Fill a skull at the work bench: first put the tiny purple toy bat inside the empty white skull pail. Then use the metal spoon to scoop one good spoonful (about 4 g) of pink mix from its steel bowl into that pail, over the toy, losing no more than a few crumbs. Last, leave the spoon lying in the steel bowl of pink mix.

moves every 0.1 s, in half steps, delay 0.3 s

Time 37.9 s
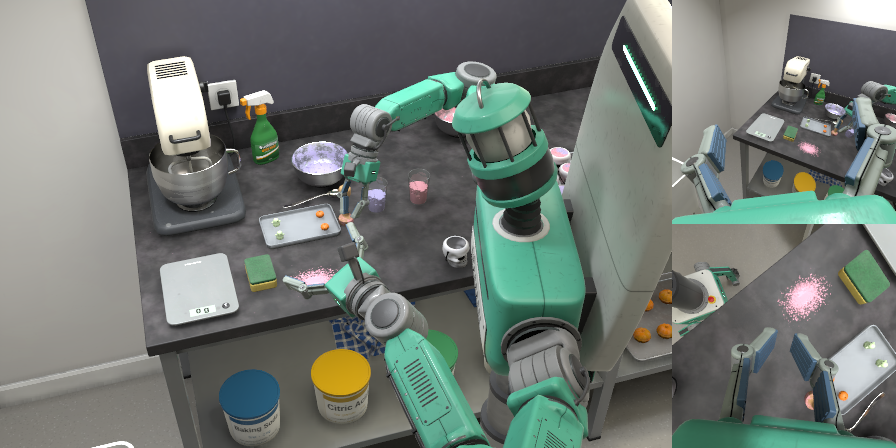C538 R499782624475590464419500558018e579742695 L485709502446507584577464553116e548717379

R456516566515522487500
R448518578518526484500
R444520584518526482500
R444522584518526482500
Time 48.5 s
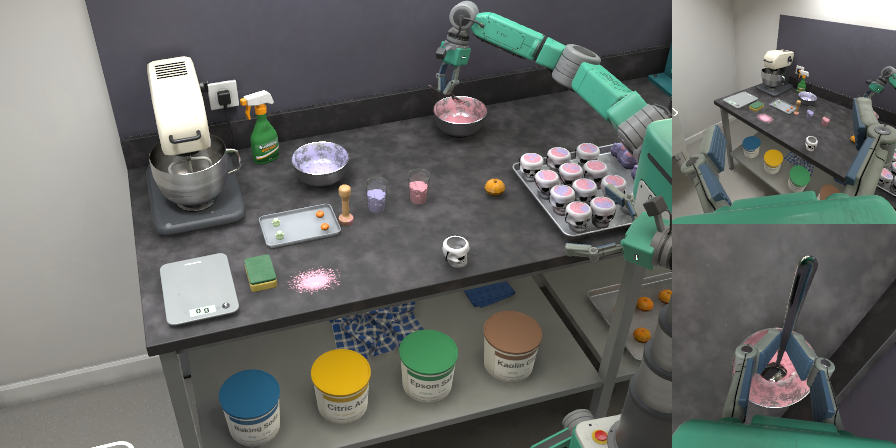C538 R570781763476595480437500577008e653750731 L600709519427507568562465570116e690717414

R503494497
R503496497500500502500
R496502491494500509500
R487510483486500515500
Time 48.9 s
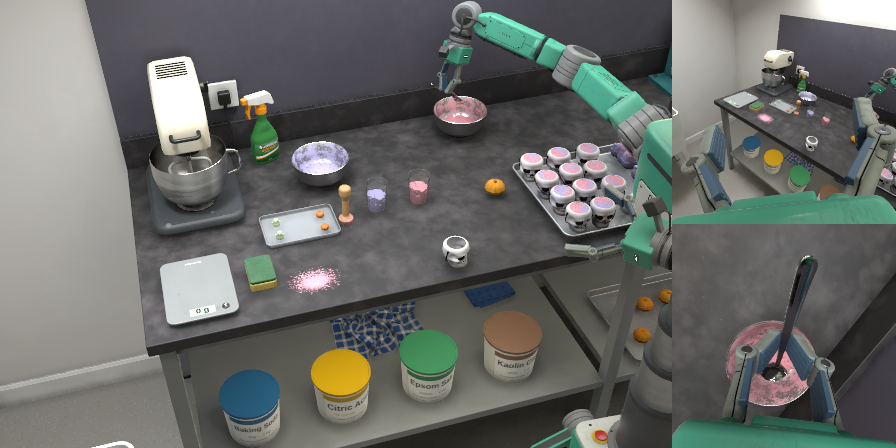C538 R571782766475594479436500577008e654751731 L600709519427507568562465570116e690717414

R484526480483500521500
R486538480483500523500
R494548488488500516500
R505552497
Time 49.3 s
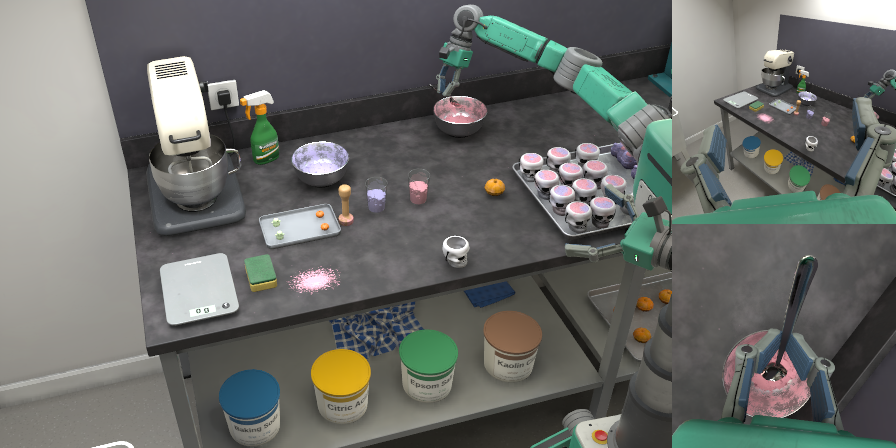C538 R569784764468591473436500577008e655753732 L600709519427507568562465570116e690717414

R511546505502500498500
R515536507506500493500
R516524510510500490500
R518518510514500485500
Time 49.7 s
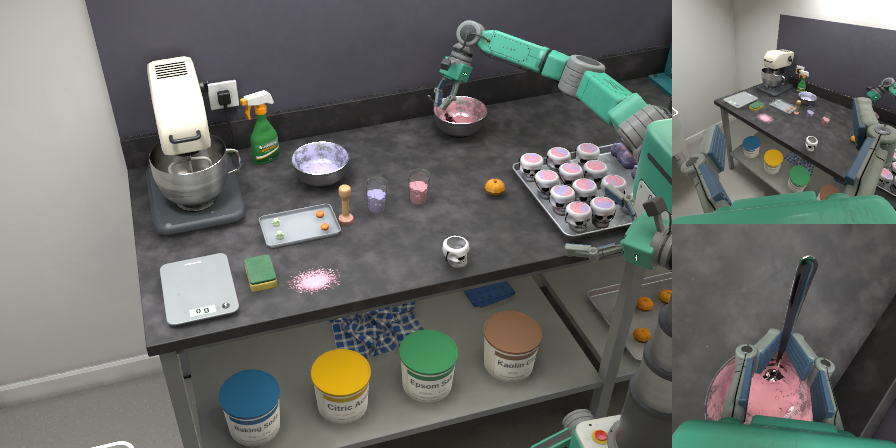C538 R568793762460586467436500577008e658758732 L600709519427507568562465570116e690717414

R518514510517500481500
R517512508519500478500
R513508505520500476500
R509502504520500474500
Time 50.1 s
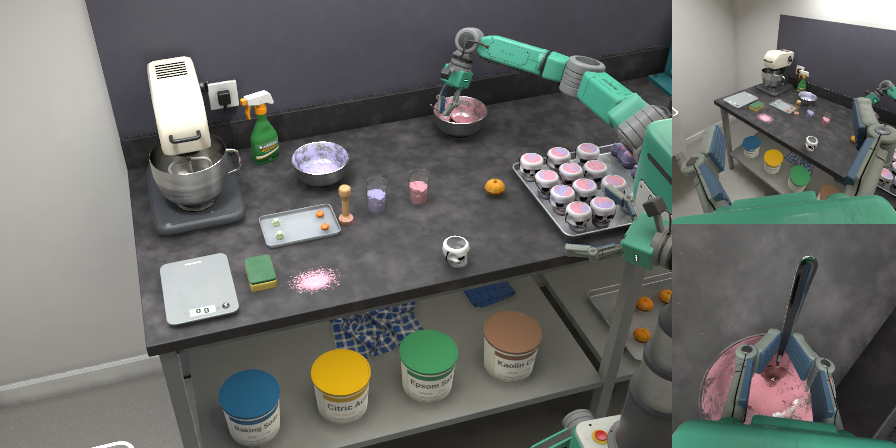C538 R571801765468591474436500577008e659758732 L600709519427507568562465570116e690717414

R506492501520500474500
R504484499522500476500
R503470497521500478500
R501458494519500478500
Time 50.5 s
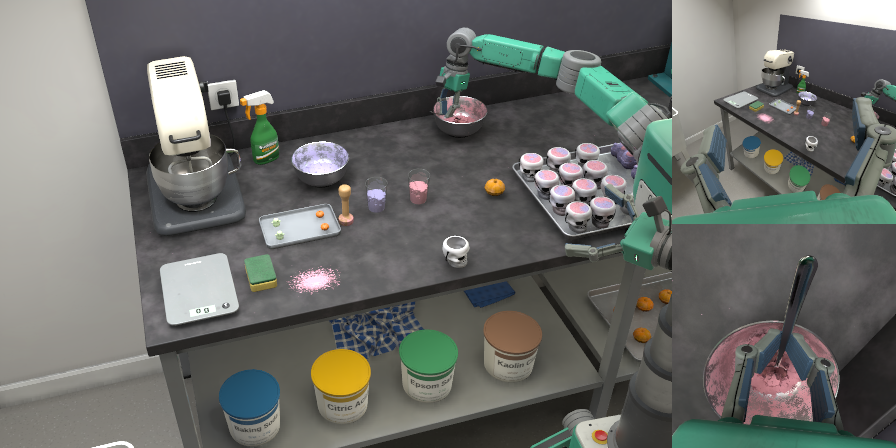C538 R572803766483597485436500577008e656754732 L600709519427507568562465570116e690717414

R499448494515500481500
R499450494511500486500
R501464496506500493500
hold
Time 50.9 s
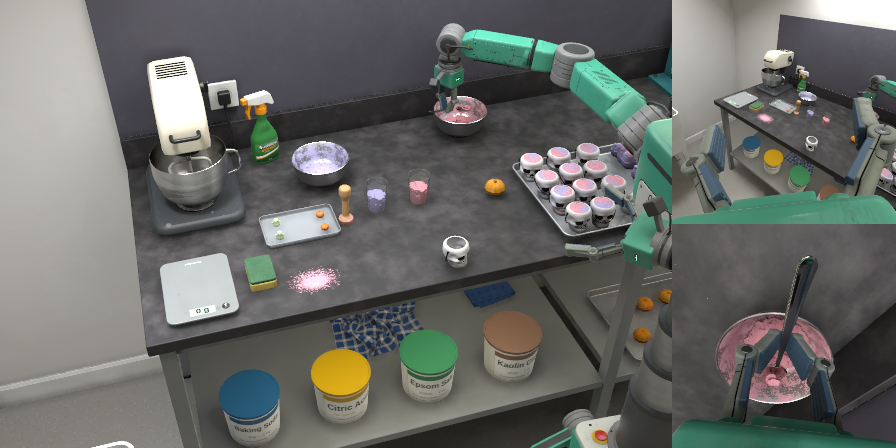C538 R572798766499600500436499577008e651749731 L600709519427507568562465570116e690717414

hold
hold
hold
hold
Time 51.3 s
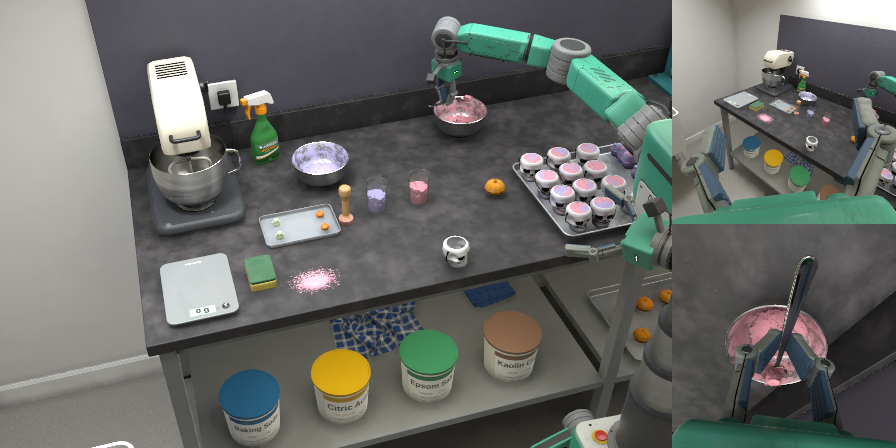C538 R572792766505600505436500577008e647745730 L600709519427507568562465570116e690717414

R501486496494500507500
R499476496488500516500
R499470494483500521500
R499474494481500522500
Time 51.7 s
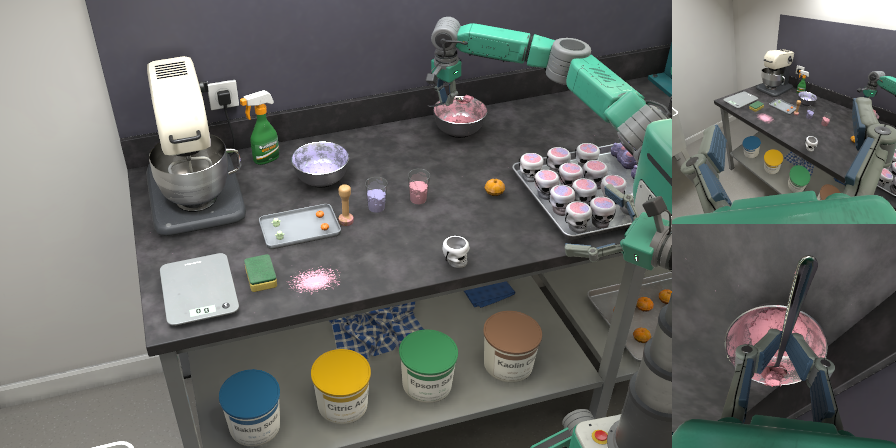C538 R572792766505600505436500577008e647745730 L600709519427507568562465570116e690717414

R495478493480500524500
R494484492480500524500
R494488490480500524500
R496494491480500524500
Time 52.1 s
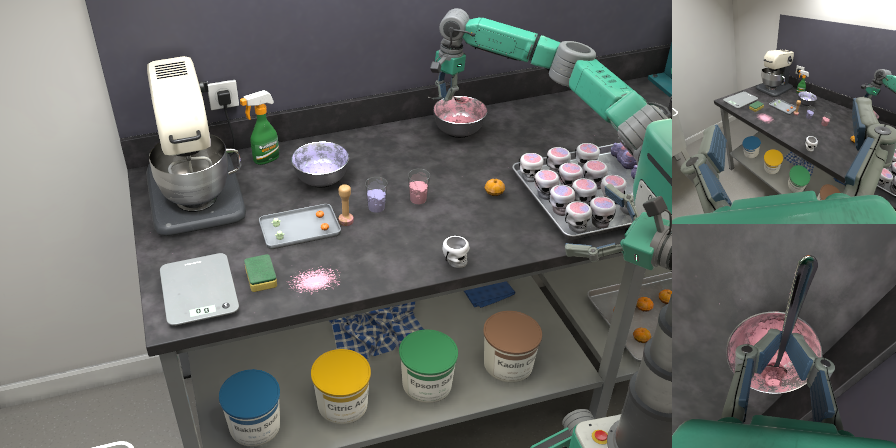C538 R571788765493600494436500577008e650747731 L600709519427507568562465570116e690717414

R494502490480500524500
R492510490480500524500
R494524490481500520500
R496534491486500517500
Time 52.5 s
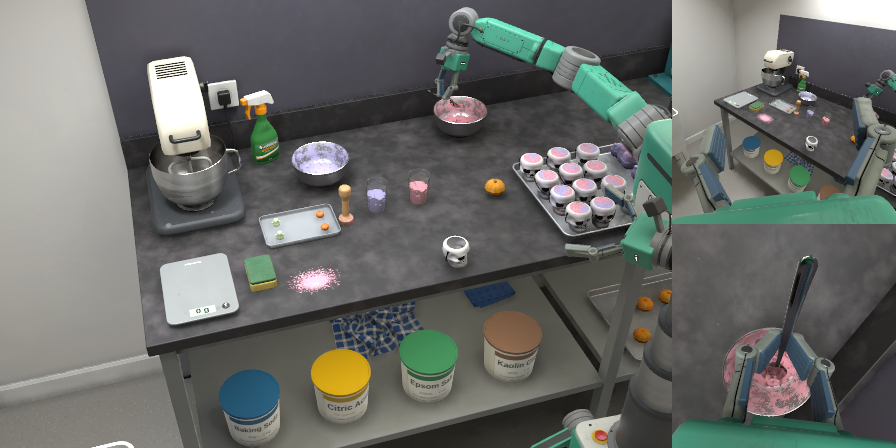C538 R569786764476595480436500577008e654752731 L600709519427507568562465570116e690717414

R503540497
R510538502500500502500
R515534507505500495500
R515528507508500494500
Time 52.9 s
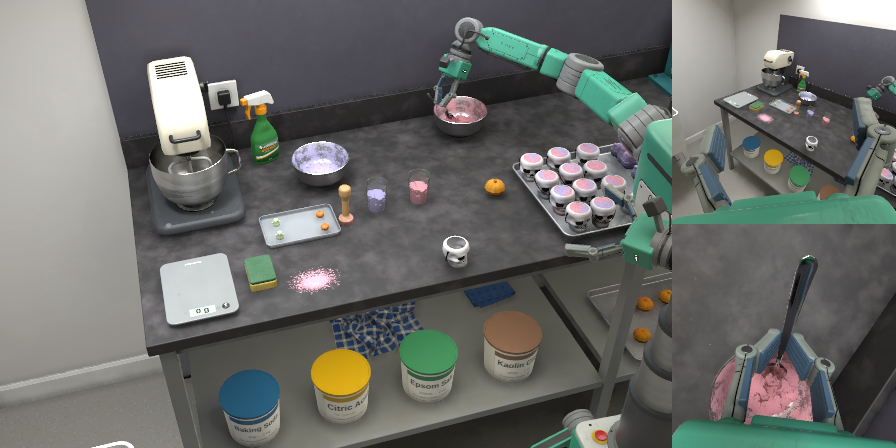C538 R567791762463587468436501577008e657757732 L600709519427507568562465570116e690717414

R517520508511500488500
R518516510512500484500
R518512510517500481500
R515512507519500478500
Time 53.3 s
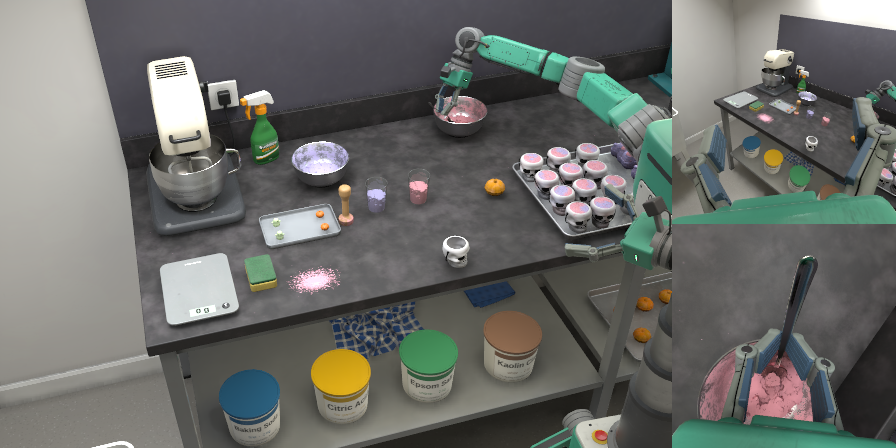C538 R569800764464589470436500577008e659759732 L600709519427507568562465570116e690717414

R511506505520500476500
R508498502520500476500
R506488501522500476500
R504478499522500476500
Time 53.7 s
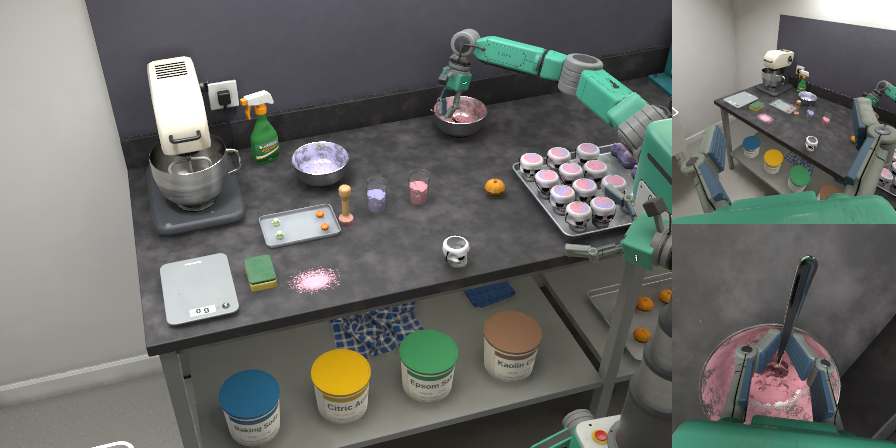C538 R572804766478596481436500577008e657757732 L600709519427507568562465570116e690717414

R503466497519500478500
R501456494517500479500
R499450494514500483500
R499450494511500486500
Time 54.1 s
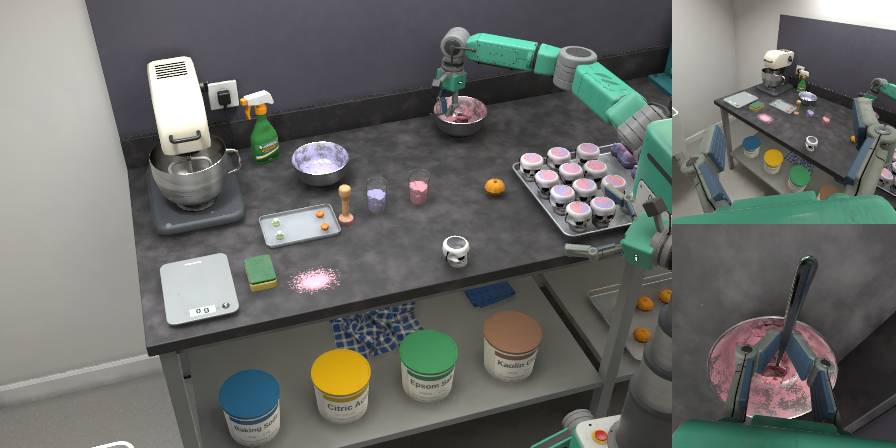C538 R573802767492600494436500577008e653751731 L600709519427507568562465570116e690717414

R501464496
hold
hold
hold
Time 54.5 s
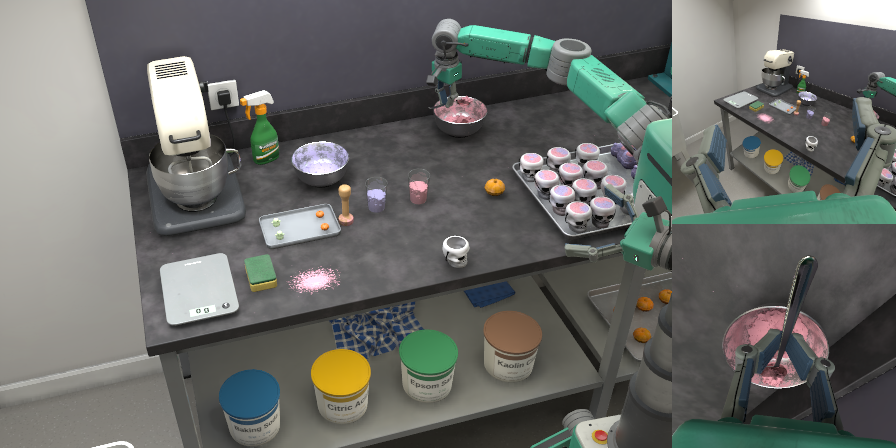C538 R572793766506600505436500577008e648745730 L600709519427507568562465570116e690717414

hold
hold
R501490494495500505500
R497486493489500512500
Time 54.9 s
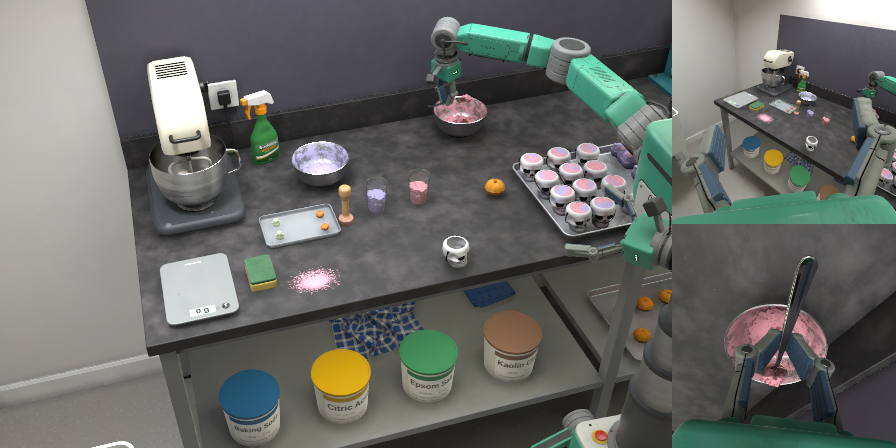C538 R572792766506600505436500577008e647745730 L600709519427507568562465570116e690717414

R497484493483500519500
R497484493483500521500
R501484496483500523500
R503484497483500523500
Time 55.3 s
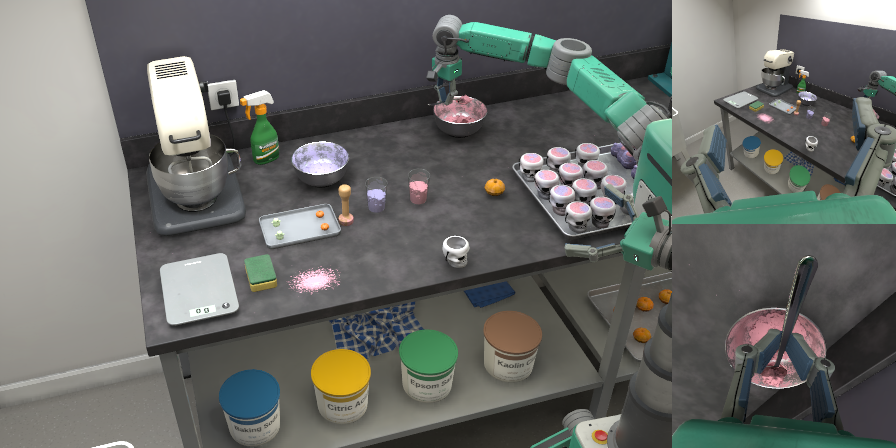C538 R571791765501600500436500577008e648745730 L600709519427507568562465570116e690717414

R504484499481500522500
R504486499483500521500
R506488499485500519500
R506490499488500516500
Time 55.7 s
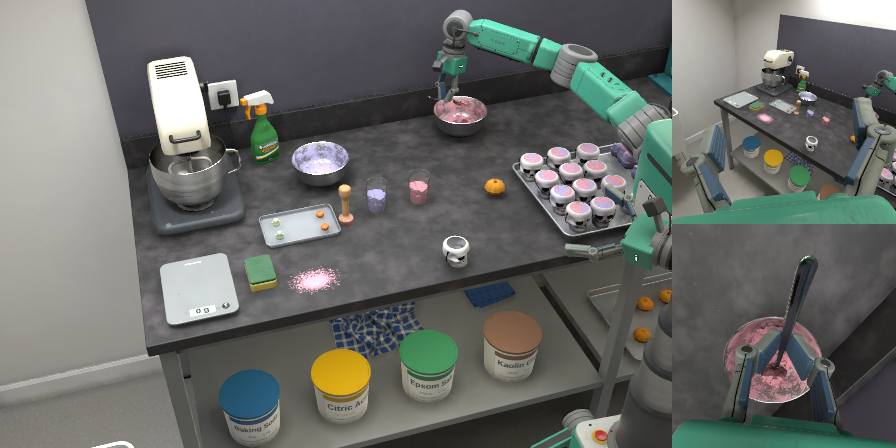C538 R571789765487598489436500577008e652750731 L600709519427507568562465570116e690717414

R504492499492500508500
hold
R502494498
hold
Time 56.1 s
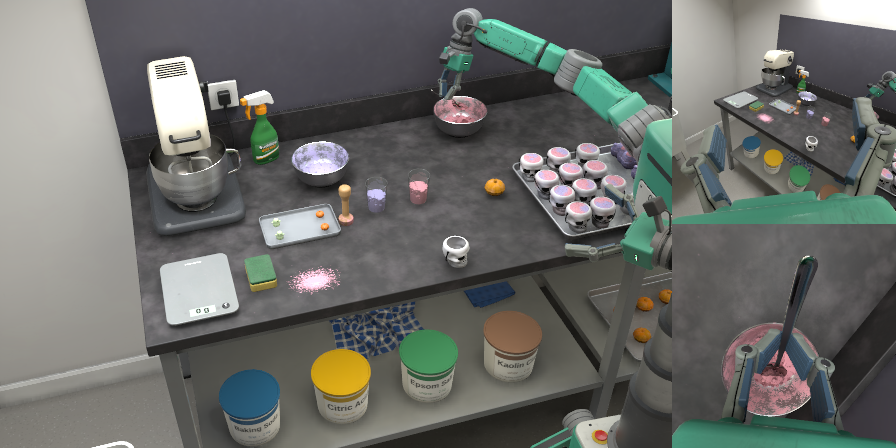C538 R571787765474594478436500577008e655754732 L600709519427507568562465570116e690717414

hold
hold
hold
hold
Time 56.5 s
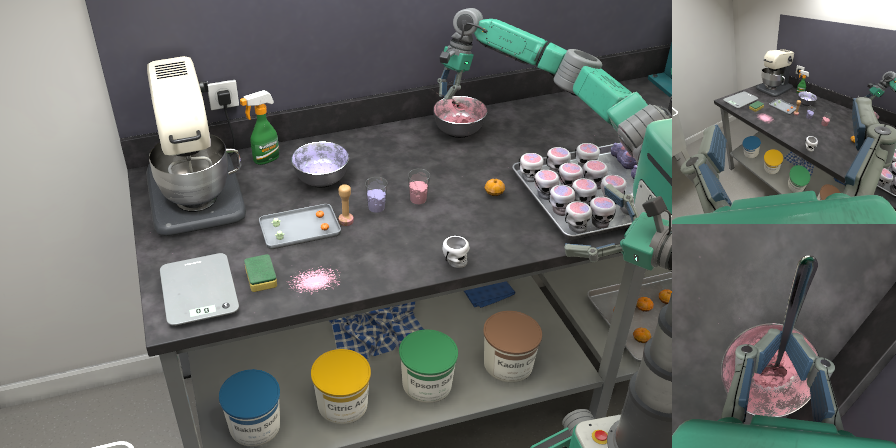C538 R571787765473593477436501577008e655754732 L600709519427507568562465570116e690717414

R505494497
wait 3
R506492499497500505500
R510488502492500510500
R513488505489502514500
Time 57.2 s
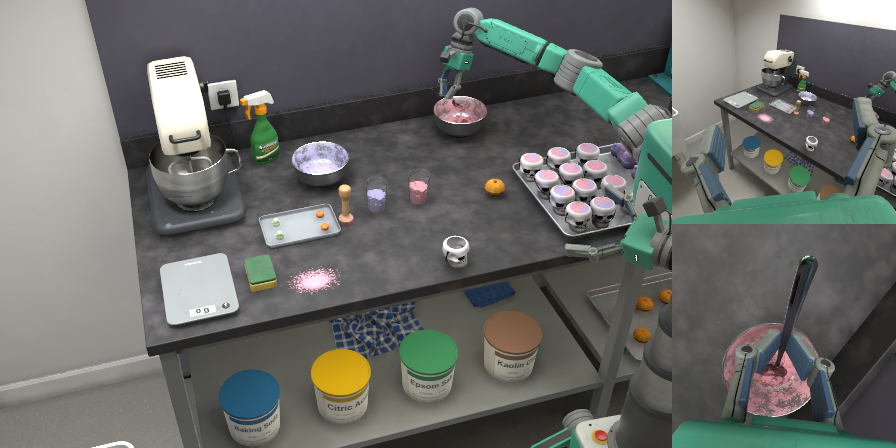C538 R572787765473593477436500577008e655754732 L600709519427507568562465570116e690717414

R513488507491502514500
R511488505491500512500
R510486502492500510500
hold
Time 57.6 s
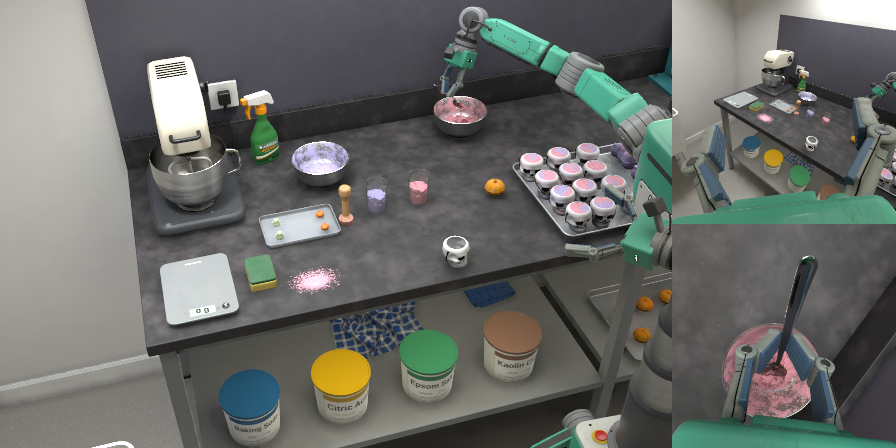C538 R573785766466590472436500577008e657756732 L600709519427507568562465570116e690717414

R504494499
hold
hold
hold
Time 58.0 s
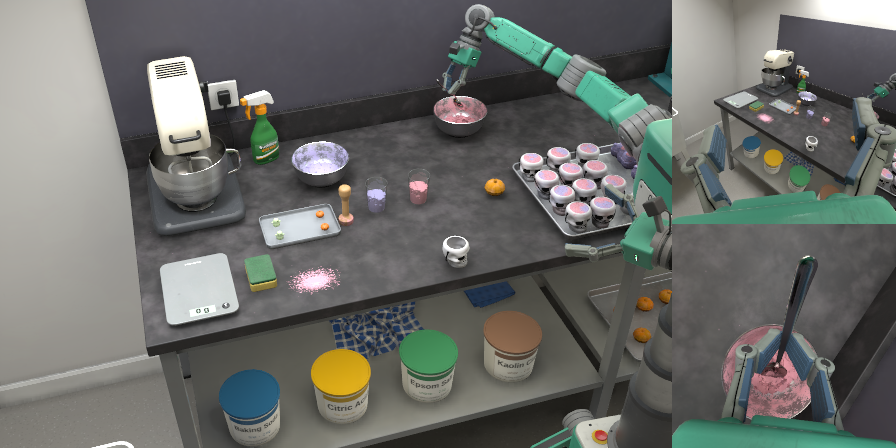C538 R574784767461586468437500577008e658759732 L600709519427507568562465570116e690717414

hold
hold
hold
hold
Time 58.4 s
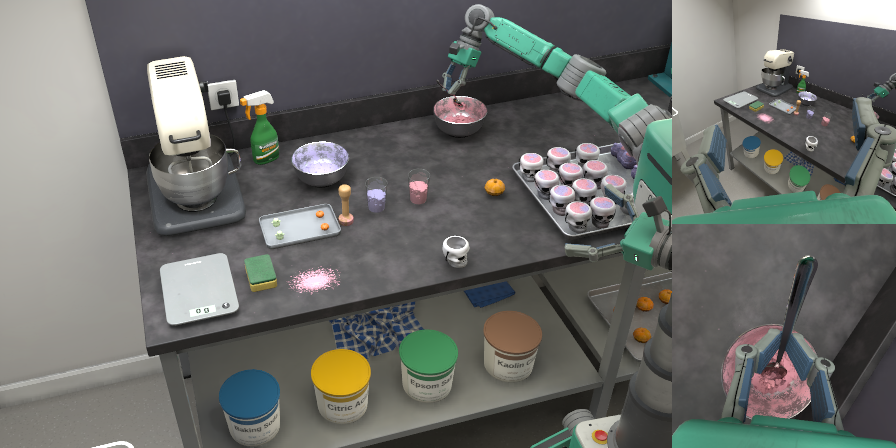C538 R574784767461586468437500577008e658758732 L600709519427507568562465570116e690717414

hold
hold
hold
hold
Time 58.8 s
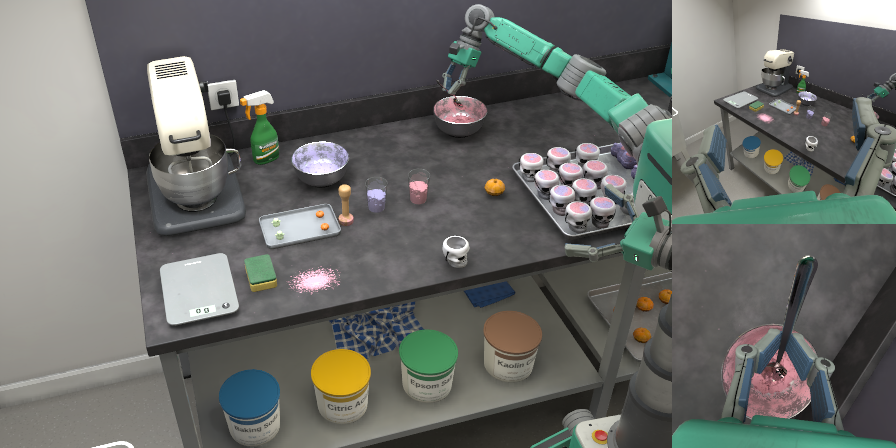C538 R574784767461586468437500577008e658758732 L600709519427507568562465570116e690717414

hold
R485508482500500502500
R468520468e498490502
R466536468500498502500e496492501
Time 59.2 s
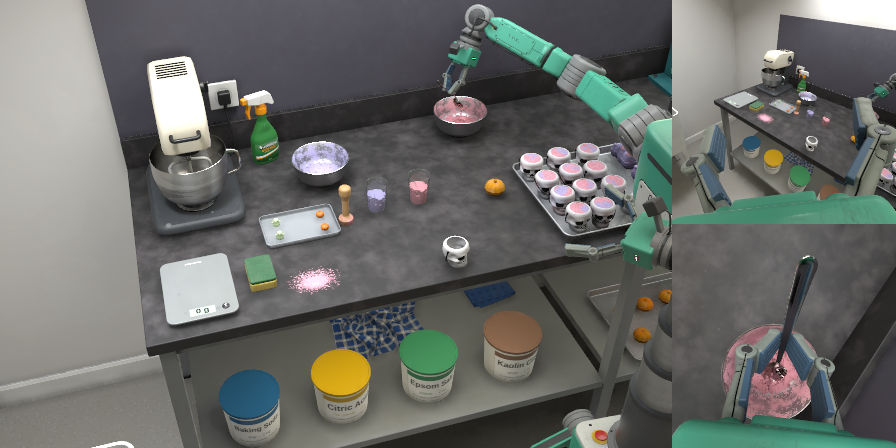C538 R574784767461586468437500577008e658758732 L600709519427507568562465570116e690717414

R478544479
R495546493500500500500
R510540502503500497500
R515530507506500493500
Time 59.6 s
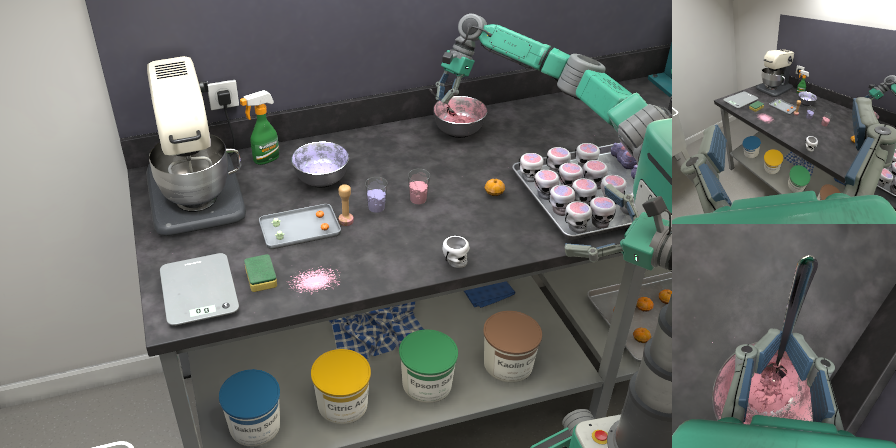C538 R568790762461586467436500577008e658757732 L600709519427507568562465570116e690717414

R516524510508500492500
R516518510511500488500
R518516510514500483500
R517512508519500480500
